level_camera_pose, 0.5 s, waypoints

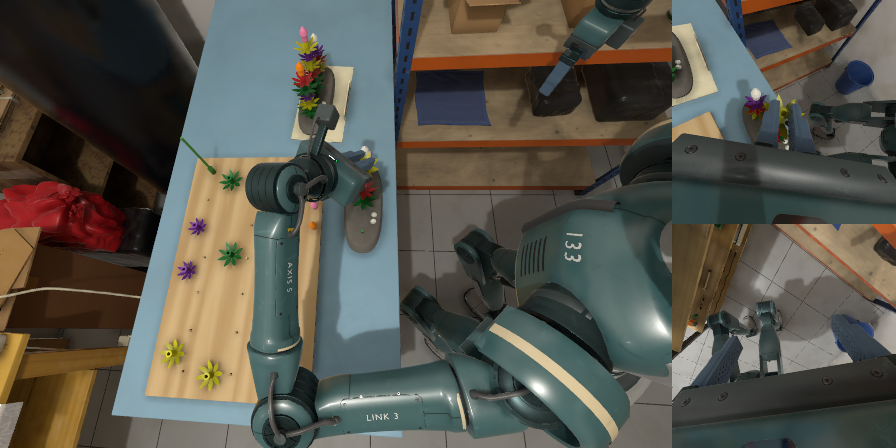R 404 481 472, 0 100 0, 74 0 68, 110. L 8 465 282, 53 65 55, 73 0 -69, 12. Base. Camera 681, -8 94 33, 100 9 0
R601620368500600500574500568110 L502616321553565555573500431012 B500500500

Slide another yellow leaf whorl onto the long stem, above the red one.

L502625321553565555573500431000
